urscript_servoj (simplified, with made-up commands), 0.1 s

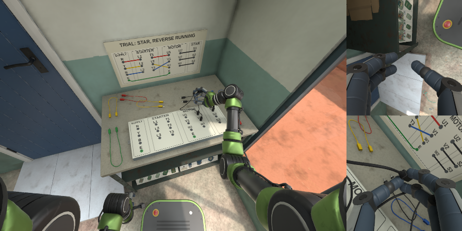R joints 8 26 89 47 -102 -4, 724 -138 956, 75 58 -33, 61 -39 69, 0, tips 0 -10 144, 12 12 146, -12 -1 142. L joints -4 -49 130 4 -94 14, 190 219 695, 43 7 -90, -88 -16 -44, 22, tips 0 20 145, 12 -19 146, -12 -19 146. Torso joints 553. Base. Head 0 53. Camera 106 0 1551, 60 0 -80, 0 -100 0
right: servoj([0.1417, 0.4485, 1.5460, 0.8178, -1.7866, -0.0662])
right: rq_move(255)
right: set_thumb([0.000, -0.010, 0.144])
right: set_index([0.012, 0.012, 0.146])
right: set_middle([-0.012, -0.001, 0.142])
left: servoj([-0.0768, -0.8515, 2.2605, 0.0679, -1.6409, 0.2497])
left: rq_move(210)
left: set_thumb([0.000, 0.020, 0.145])
left: set_index([0.012, -0.019, 0.146])
left: set_middle([-0.012, -0.019, 0.146])
set_torso([0.553])
set_base([0.000, 0.000, 0.0000])
set_head([-0.0003, 0.9205])

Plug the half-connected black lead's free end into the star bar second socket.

right: servoj([0.2530, 0.4326, 1.5709, 0.9799, -1.8143, 0.3145])
right: set_thumb([0.000, 0.002, 0.138])
right: set_index([0.012, -0.002, 0.141])
right: set_middle([-0.012, -0.003, 0.141])
left: servoj([-0.0778, -0.8517, 2.2605, 0.0680, -1.6407, 0.2508])
left: set_index([0.012, -0.019, 0.147])
set_base([0.000, 0.000, 0.0002])
